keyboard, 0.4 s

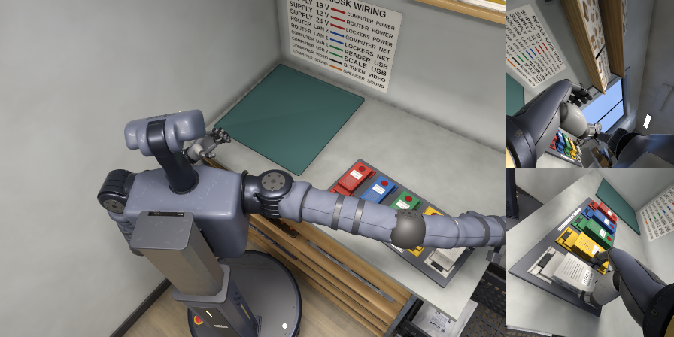R 464 1098 464, 0 100 0, -68 0 73, 51, tips 15 15 124, 24 81 125, 6 81 125, -10 43 56, -22 42 51. L -242 872 734, 71 -38 -60, -49 34 -80, 52, tips 15 -14 124, 21 -80 125, 4 -80 125, -12 -81 122, -27 -83 109. Base. Camera 1154, -12 80 58, 99 15 0

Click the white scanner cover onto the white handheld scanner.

R> d1 f9 x15 thumb -2 1 -1 index 0 1 0
